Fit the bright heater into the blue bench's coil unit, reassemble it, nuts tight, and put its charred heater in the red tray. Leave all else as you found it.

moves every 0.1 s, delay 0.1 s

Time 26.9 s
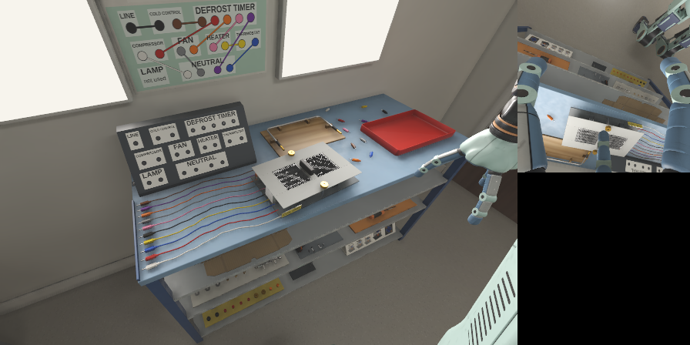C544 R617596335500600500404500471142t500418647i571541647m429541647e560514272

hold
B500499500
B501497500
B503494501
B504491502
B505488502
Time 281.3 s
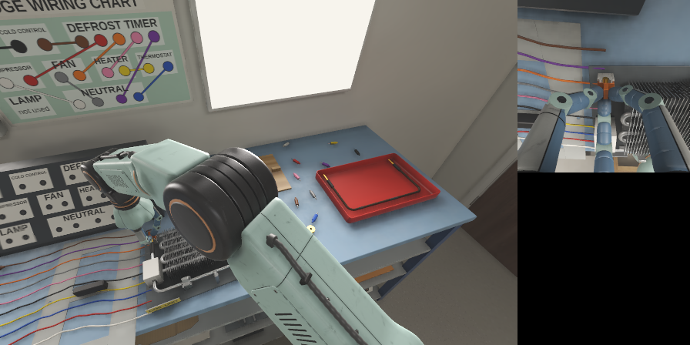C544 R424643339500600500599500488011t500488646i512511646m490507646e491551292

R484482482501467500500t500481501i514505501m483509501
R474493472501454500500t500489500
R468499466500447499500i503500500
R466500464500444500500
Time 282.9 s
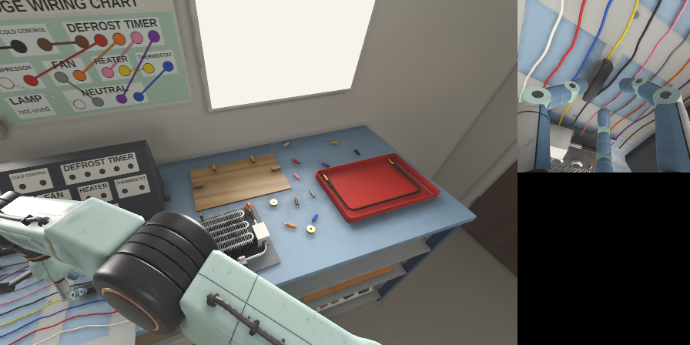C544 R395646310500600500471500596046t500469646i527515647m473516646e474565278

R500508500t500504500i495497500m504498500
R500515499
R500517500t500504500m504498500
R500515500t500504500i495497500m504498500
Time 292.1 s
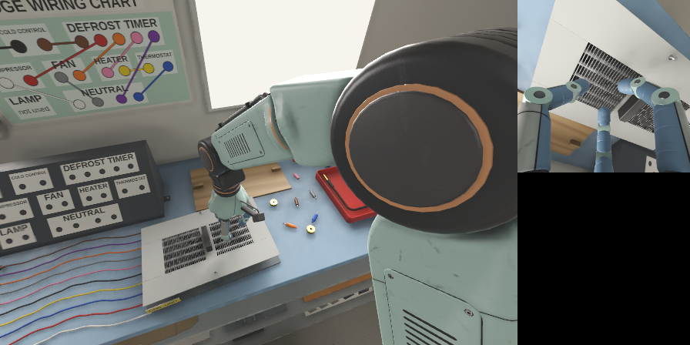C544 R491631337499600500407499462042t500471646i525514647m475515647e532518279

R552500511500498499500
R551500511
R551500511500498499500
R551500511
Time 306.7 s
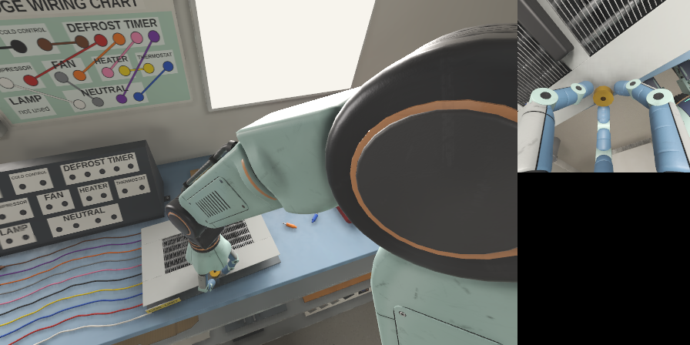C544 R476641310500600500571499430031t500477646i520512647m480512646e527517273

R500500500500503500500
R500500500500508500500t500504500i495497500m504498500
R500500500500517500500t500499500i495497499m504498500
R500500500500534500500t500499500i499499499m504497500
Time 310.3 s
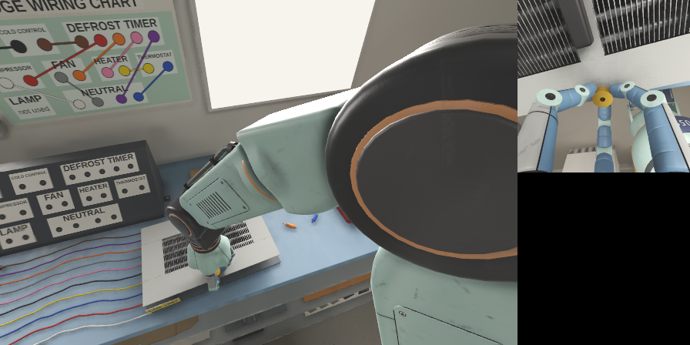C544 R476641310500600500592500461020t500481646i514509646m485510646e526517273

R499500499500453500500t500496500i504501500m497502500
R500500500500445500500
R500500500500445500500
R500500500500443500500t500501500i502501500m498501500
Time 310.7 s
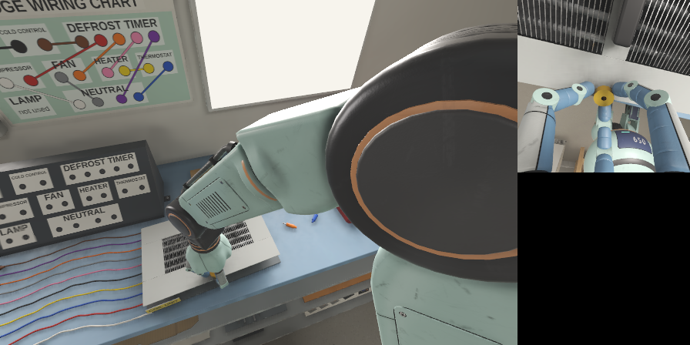C544 R476641310500600500596500527027t500477646i518510647m483511646e527517273

R500500500500443500500t500501500
R500500500500444500500
R500500500500443500500t500499500m499500500
R500500500500443500500m499500500
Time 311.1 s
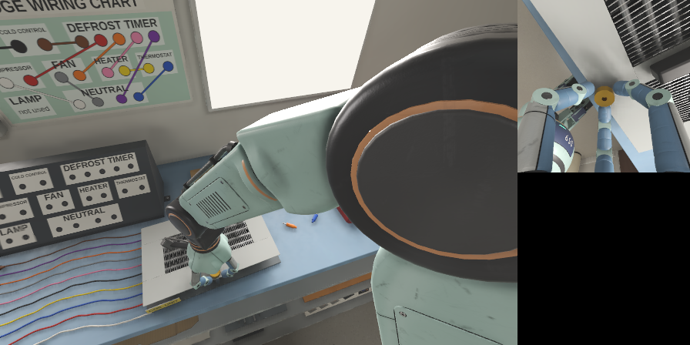C544 R476641310500600500544500590029t500478646i520511647m481512646e527517273

R500500500500444500500
R500500500500444500500m499500500
R500500500500444500500
R500500500500443500500
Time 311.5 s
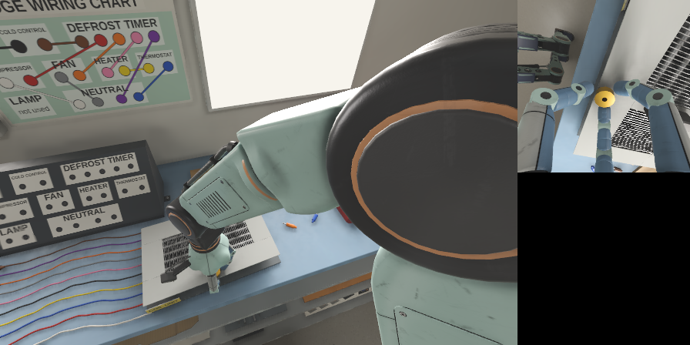C544 R476641310500600500453500588030t500477646i520511647m480512646e527517273

R500500500501444500500
R500500500501444500500
R500499500500444500500
R500499500500443499500
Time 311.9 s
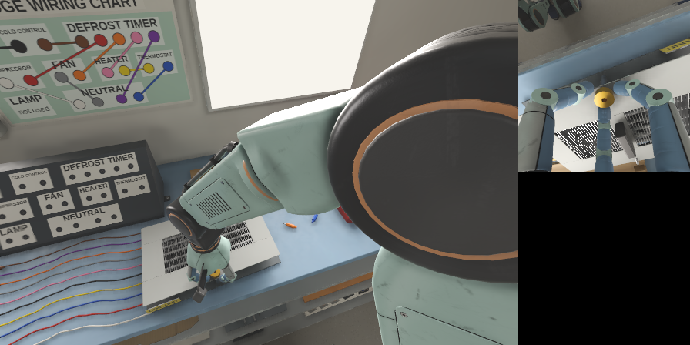C544 R476641310500600500406500534030t500477646i520511647m480512646e527517273

R500500500500444500500
R500500500500443500500
R500500500501443500500
R500500500501444500500
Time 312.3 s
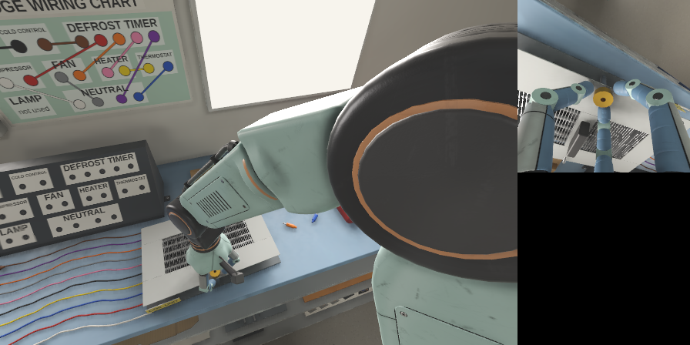C544 R476641310500600500412500452030t500477646i520511647m480512646e527517273

R500500500500444500500
R500500500500445500500
R500500500500444500500
R500500500501443500500
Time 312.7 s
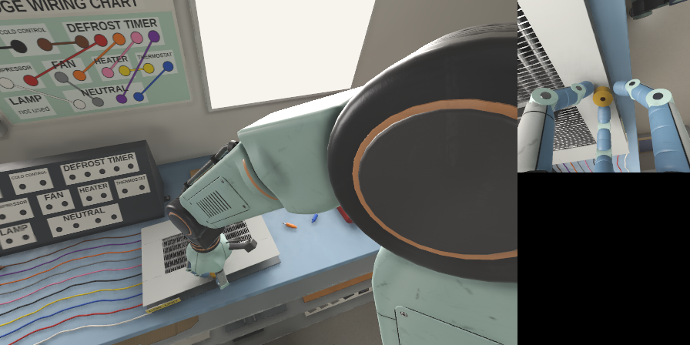C544 R476641310500600500477500403030t500477646i520511647m480512646e527517273

R500500500501444500500
R500500500500444500500
R500500500500448500500
R500500500500467500500
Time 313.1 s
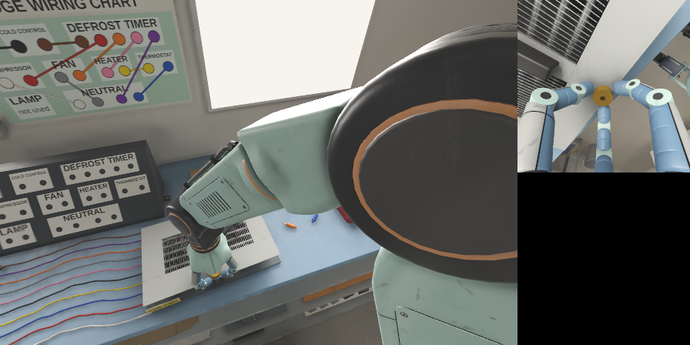C544 R476641310500600500563500423030t500477646i520511647m480512646e527517273

hold
R500500500500498500500
hold
hold
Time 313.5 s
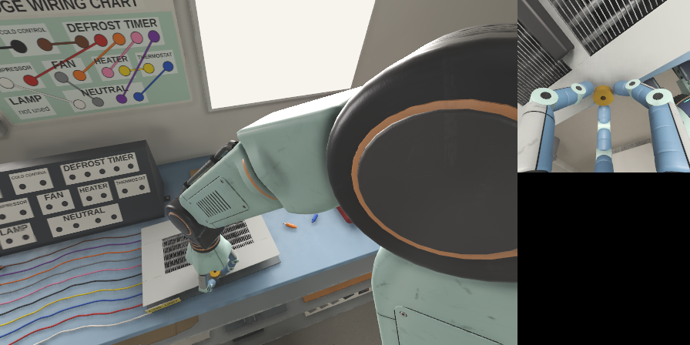C544 R476641310500600500572500430030t500477646i520511647m480512646e527517273

R500500500500502500500t500504500i495497500m504497500
R500500500500504500500
R500500500500508500500t500504500i495497500
R500500500500516500500t500499500i499500499m504497500
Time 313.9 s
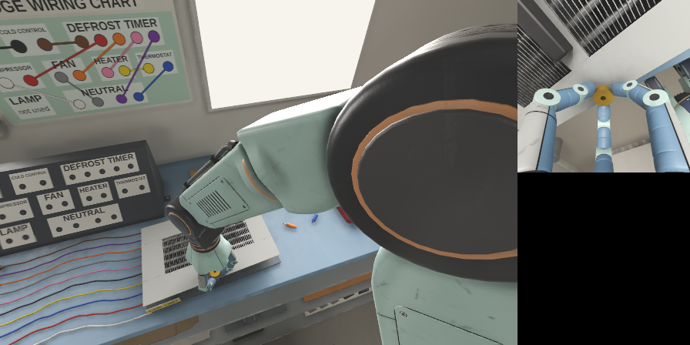C544 R476641310500600500567500426024t500480647i517510647m483510646e527517273

R500500500500533500500m504498500
R500500500500550500500t500501500i498499499m500499500
R500500500500559500500t500506498i491495497m506496497
R500500500500560500500t500512495i486492493m512491492
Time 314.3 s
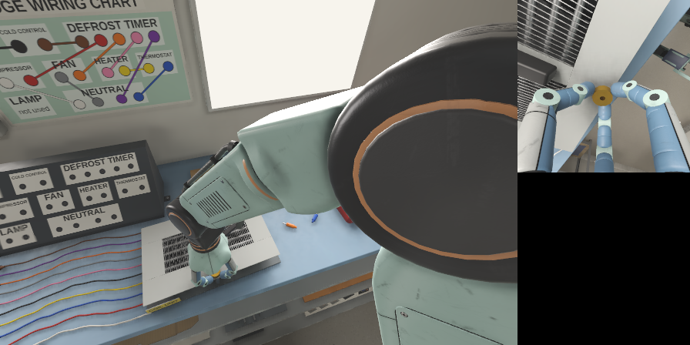C544 R476641310500600500508500400022t500479647i516508646m484510647e527517273

R500500500500560500500t500515493i482490490m518489489
R500500500500559500500t500513494i482492490
R500499500499560500500
R500499500499560500500i482494491
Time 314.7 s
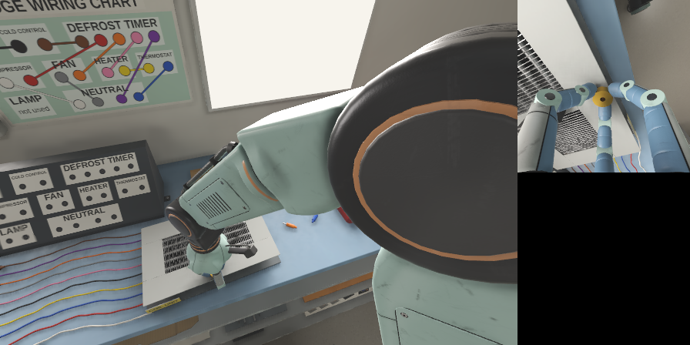C544 R476641310500600500420500440019t500481646i515507646m486510646e527517273

R500499500500560500500m516488490
R501499500500560500500
R501499500500559500500
R501499500499560500500
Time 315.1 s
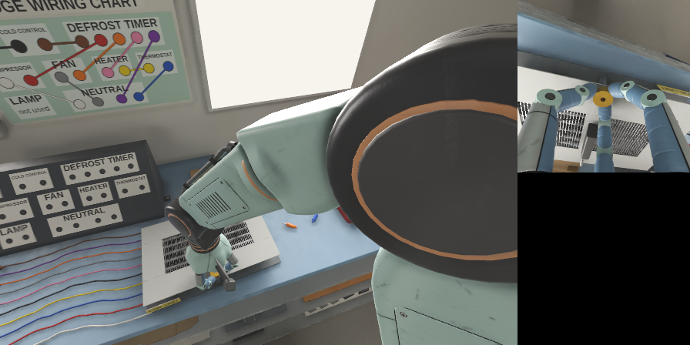C544 R476641310500600500403500524019t500482646i515507646m485511646e527517273

R501499500499561500500t500511495i481494490m515488490
R501499500500560500500
R501499500500559500500
R501499500500561500500
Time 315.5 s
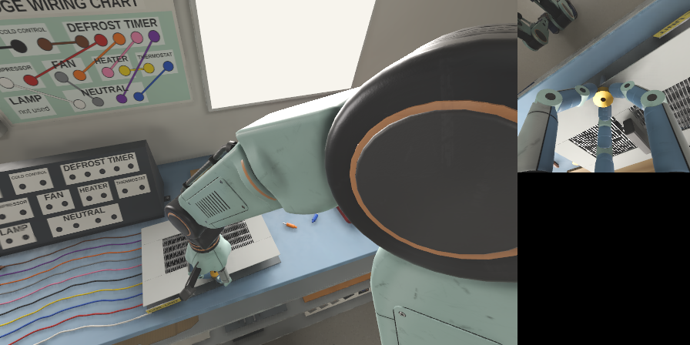C544 R476641310500600500448500585019t500482646i514508646m485511646e527517273

R502499500500560500500
R502499499500560500500i481494490m517488490
R502499499500560500500
R501499499499560500500
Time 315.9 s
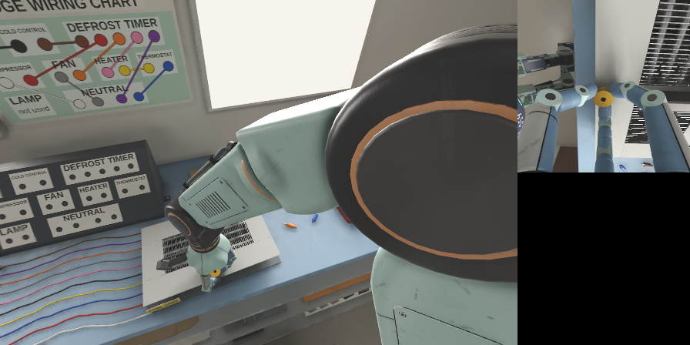C544 R476641310500600500534500594019t500482646i515508646m485511646e527517273

R501499499499560500500
R501499499500561500500i480495490m516488490
R501499498500560500500
R501499498500560500500
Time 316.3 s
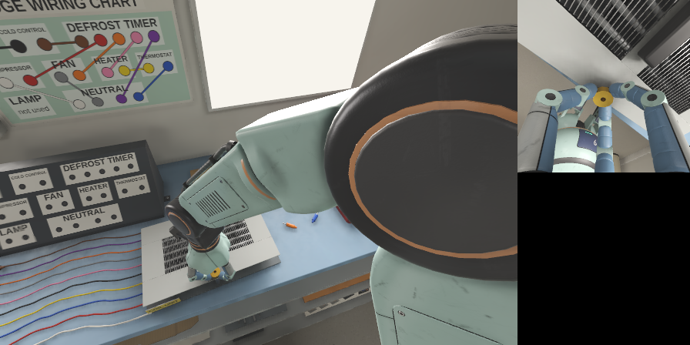C544 R476641310500600500595500532019t500482646i515508646m485511646e527517273

R501499498500559500500
R501499498500556500500
R500499498500536500500
hold
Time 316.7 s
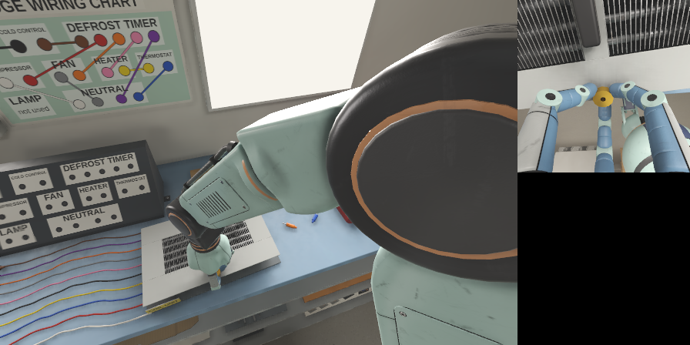C544 R476641310500600500592500460019t500482646i514508646m485510646e527517273

Ri479496489
hold
R500500499500500500500
hold
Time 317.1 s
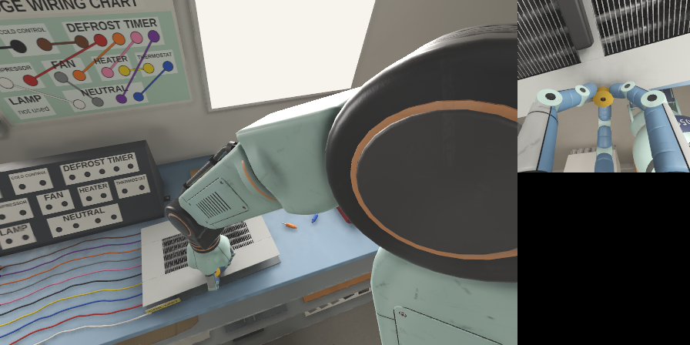C544 R476641310501600501591500458019t500482646i514509646m485510646e526517273

Rm516489491
hold
Rt500509496i484494492m514491493
R500499499500497500500t500504498i493498497m506496497
R500499498499493500500t500499500i501500500m499500500
R500499498499476500500t500497500i502502500m498501500
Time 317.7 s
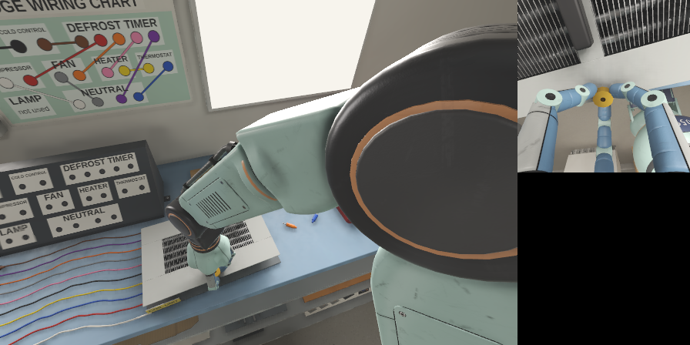C544 R476641310501600500592500460021t500481646i514509646m484510647e527517273

R500499498500456500500t500497500i503502500m497502500
R500499499500446500500
R500500500500444500500t500500499
R499500501500444500500t500501500
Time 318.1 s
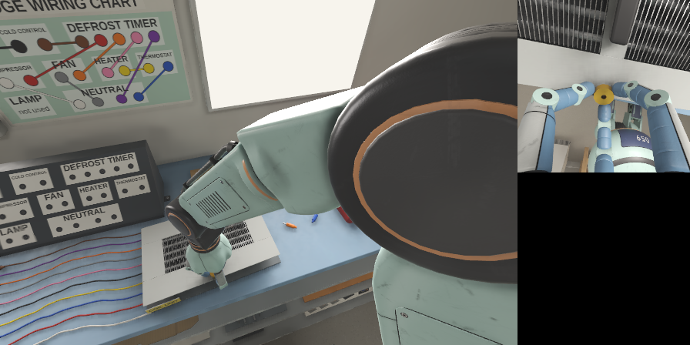C544 R476640310501600500594499533028t500478646i518511647m481512647e527517273

R500500500500444500500i499499499
R500500500500444500500t500500501i501501500m499500500
R500500500500444500500t500499500i502501500
R500500500500443500500t500499500
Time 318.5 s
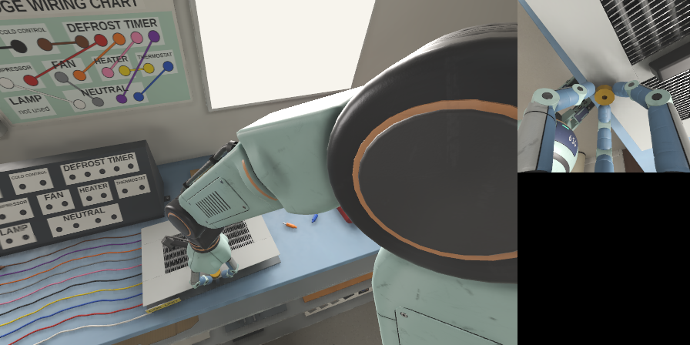C544 R476640310501600500548500588028t500478646i518512646m481512647e527517273

R500500500500443500500t500499500
R500500500500444500500
R500500500500443500500t500499500
R500500500500443500500
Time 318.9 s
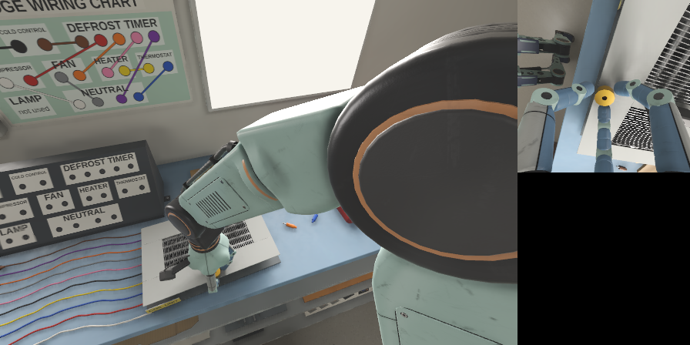C544 R476640310500600500466500594030t500478646i520512646m480512647e527517273

R500500500500444500500
R500500500500444500500
R500500500500443500500
R500499500500444500500
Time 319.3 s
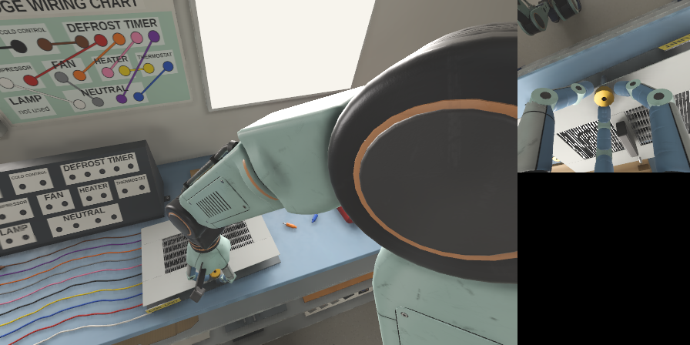C544 R476640310500600500408500538030t500477646i520512646m480512647e527517273

R500499500501443500500
R500500500501443500500
R500500500500443500500
R500500500500443499500
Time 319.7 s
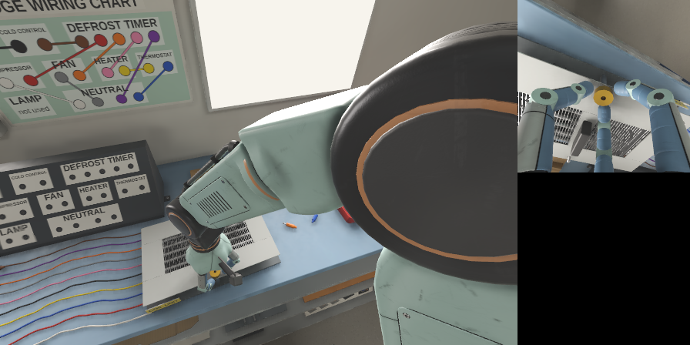C544 R476640310500600500410500456030t500477646i520512646m480512647e527517273

R500500500501444500500
R500500500500444500500
R500500500500444500500
R500500500500444500500
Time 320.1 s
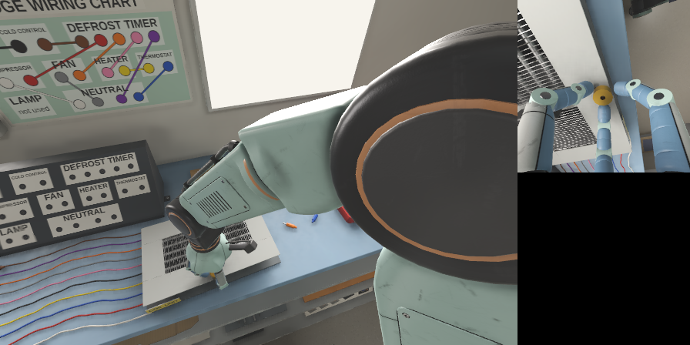C544 R476640310500600500473500404031t500477646i520512646m480512647e527517273

R500500500501444500500
R500500500501443500500
R500500500500445500500
R500500500500462500500
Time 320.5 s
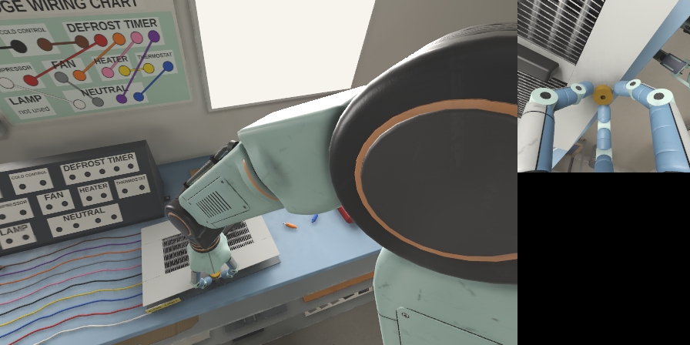C544 R476640310500600500554500416031t500477646i520512646m480512647e527517273

R500500500500485500500
hold
hold
R500500500500502500500t500503500i497498500m503497499
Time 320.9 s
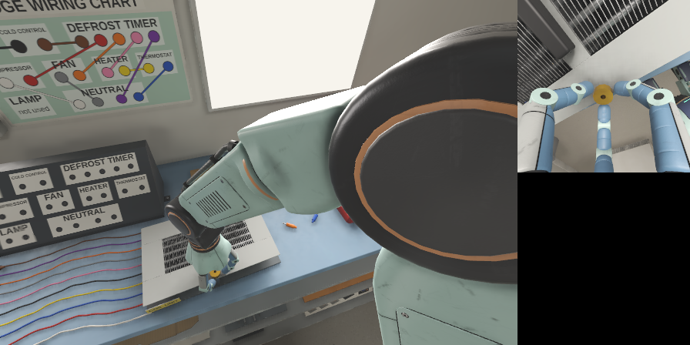C544 R476640310500600500572500431030t500477646i520512646m480512647e527517273

R500500500500504500500t500504500i496497500m505497499
R500500500500508500500m504497500
R500500500500516500500t500504500i496497500m504498500
R500500500500534500500t500499500i496497500m501499500
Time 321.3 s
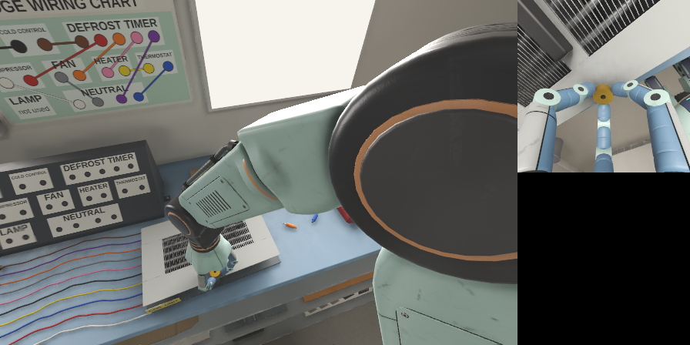C544 R476640310500600500565500424023t500480646i517510647m484510647e527517273

R500500500500550500500t500503499i496498498m504497498
R500500500500557500500t500508496i490495494m510493494
R500500500500559500500t500514494i484493491m515490491
R500500500500560500500t500514494i483493491m516489491
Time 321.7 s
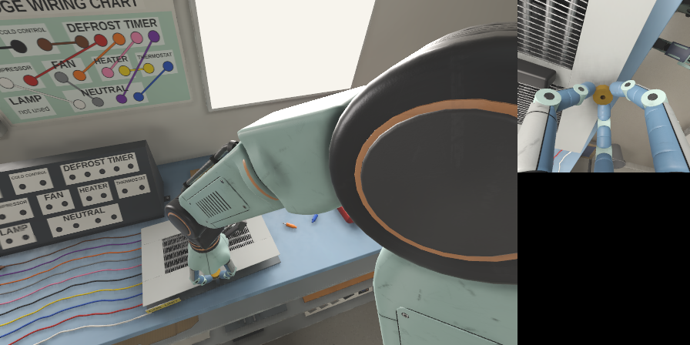C544 R476640310500600500497500400021t500480646i516507646m485509646e527517273

R500499500499560500500
R500499500499560500500m515489491
R500499500500560500500
R500499500500561500500i484494491
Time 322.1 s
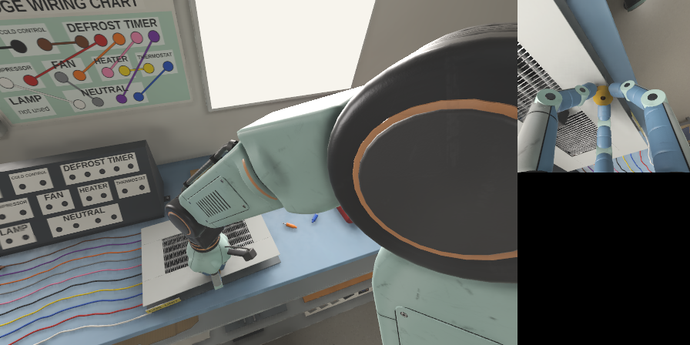C544 R476640310500600500421500439019t500482646i515507646m485510646e527517273

R500499500500561500500
R501499500500559500500
R501499500500559500500m515488490
R501499500499560500500
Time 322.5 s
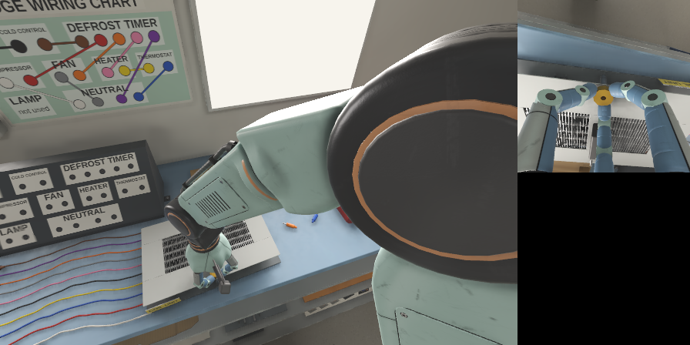C544 R476640310501600500403500524019t500482646i515508646m485510646e527517273

R500499499499560501500
R501499499500559500500
R501499499500560500500i483495491m515487490
R501499500500560500500
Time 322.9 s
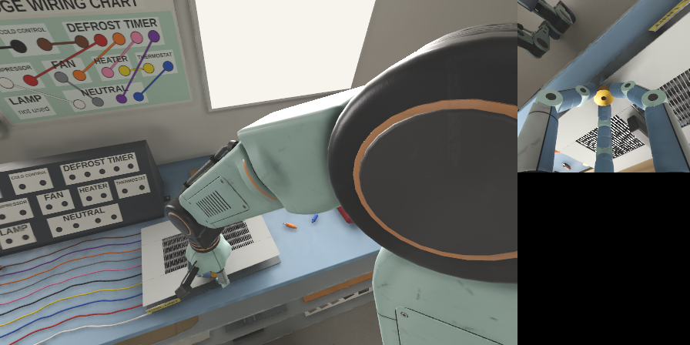C544 R476640310500600500457500590019t500482646i515508646m485510646e527517273

R501499500500560500500
R501499499500560500500
R501499499500560500500
R501499499500560501500
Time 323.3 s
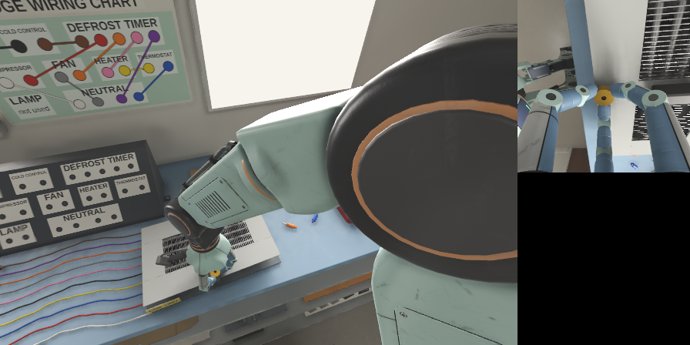C544 R476640310501600500543500590020t500482646i515509646m485510646e527517273

R501499499500561501500
R501499499499559500500
R501499499499559500500
R501499499500560500500
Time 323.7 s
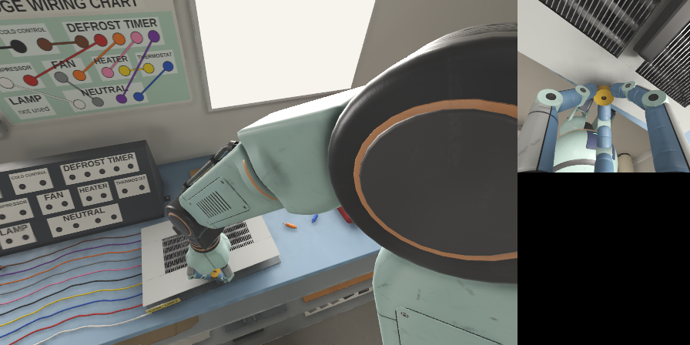C544 R476640310500600500597500523019t500482646i515509646m485509646e527517273

R501499499500556500500
R500499499500535500500
R500499499500513500500
hold
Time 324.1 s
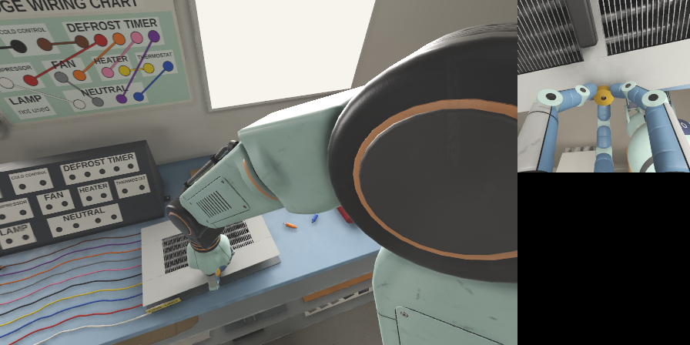C544 R476640310500600500591500459020t500482646i515509646m485509646e527517273

hold
R500499499500497500500t500509496i487496494m511490493
R500499499500491500500t500503499i495498498m504497498
R500499499500472500500t500499500i501500500m499501500
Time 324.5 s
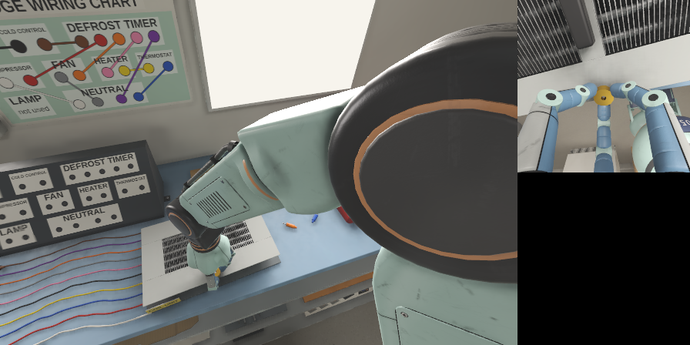C544 R476640310500600500592500461020t500482646i515509646m485509646e527517273

R500499499500453499500t500497500i503501500m498502500
R500499499500446499500t500497500i503501500m498503500
R500500500500444500500
R500500501500443500500
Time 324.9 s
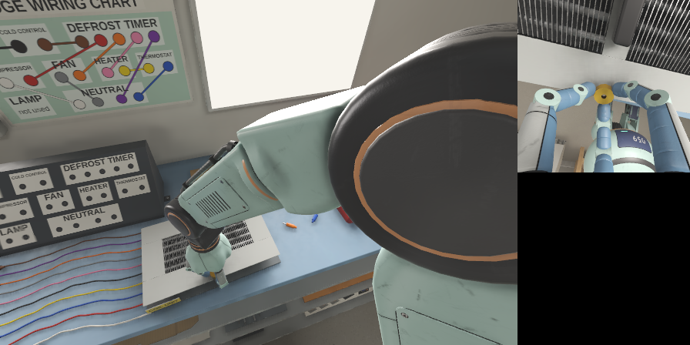C544 R476640310501600500596499527027t500478646i518511647m482511646e527517273

R500500500500444500500m499500500
R500500500500444500500t500499500i501500500m499500500
R500500500500444500500i502500500m498500500
R500500500500443500500
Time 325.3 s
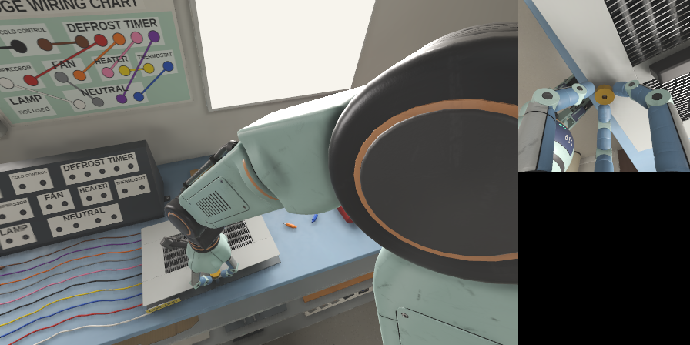C544 R476640310500600500534500594029t500477646i519511646m481511646e527517273

R500500500500444500500
R500500500500444500500
R500500500500444500500
R500500500500444500500
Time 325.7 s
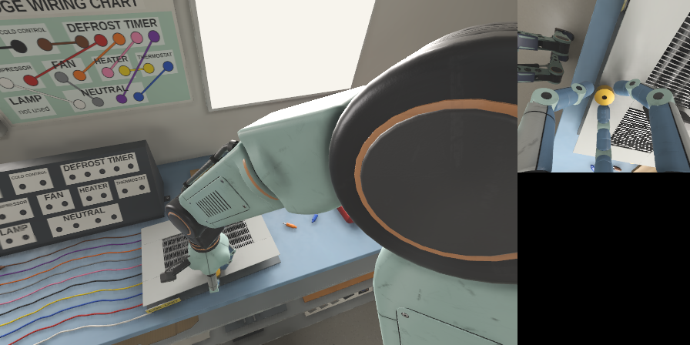C544 R476640310500600500462500593030t500477647i520511647m480511646e527517273

R500500501500444500500
R500500501501444500500
R500500500501443500500
R500500499500443500500
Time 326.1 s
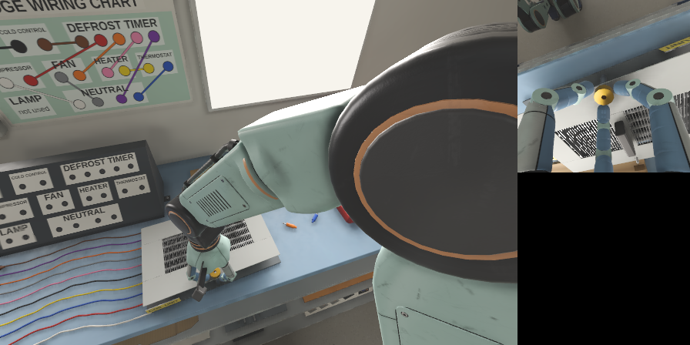C544 R476640310500600500406500534030t500477647i520511647m480511646e527517273

R500500500500443499500
R500500500500444500500
R500500500500444500500
R501500500501444500500
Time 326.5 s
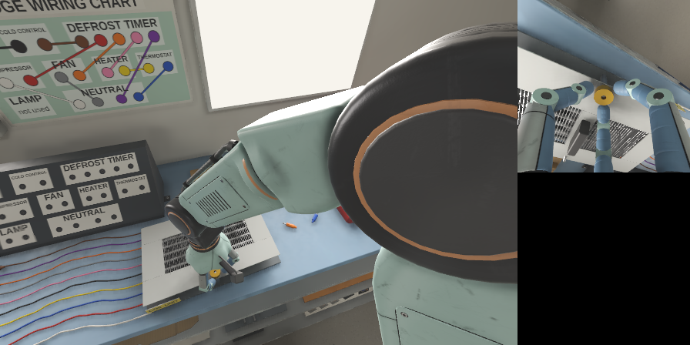C544 R476640310500600500412500452030t500477647i520511647m480511646e527517273

R500500500501444500500
R500500500500444500500
R500500500500444500500
R500500500501443500500
